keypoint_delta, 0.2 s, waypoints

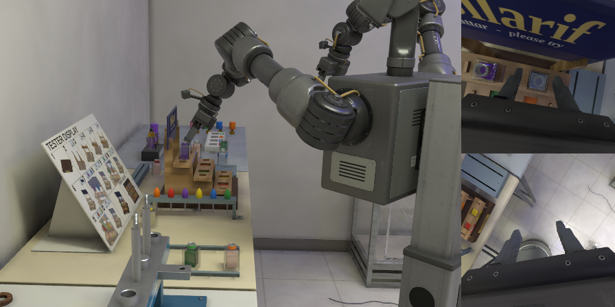R 315 204 1750, -27 92 29, 73 0 69, 62. L -132 360 1625, -51 86 1, 2 0 100, 54. Base. Camera 529, 1 24 97, 100 -2 0

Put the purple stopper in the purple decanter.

R453531501530504512487504471 L501455491503500511499499496 B500500500
